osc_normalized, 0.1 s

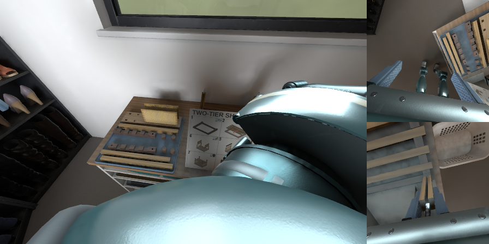R 107 -647 145, -1 0 -100, -77 -64 0, 24. L 526 169 436, 0 0 -100, 0 -100 0, 110. Base. Head -42 47. Camera 88 -53 611, 51 -46 -73, -67 -74 0

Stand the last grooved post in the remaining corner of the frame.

[-0.001, -0.001, -0.017, 0.000, 0.000, 0.000, 0.99, 0.000, 0.000, 0.000, 0.000, 0.000, 0.000, -1.00, 0.000, 0.000, 0.000, 0.000, 0.000]
